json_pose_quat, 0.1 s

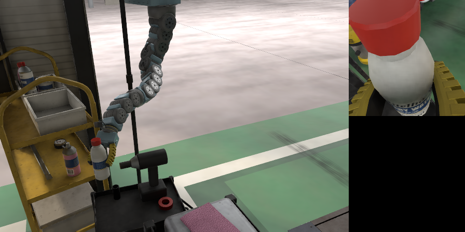R 595 -645 929, 58 -64 -49, -73 -69 4, 56. Base. Camera 1531 -939 1590, -73 52 -44, 59 81 -2
{"arm": {"position": [0.595, -0.645, 0.929], "rotation": [0.213, 0.798, -0.333, 0.455], "gripper": 0.056}, "base": [0.000, 0.000, 0.000]}

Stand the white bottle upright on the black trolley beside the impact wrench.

{"arm": {"position": [0.596, -0.644, 0.910], "rotation": [0.213, 0.797, -0.333, 0.456], "gripper": 0.047}}
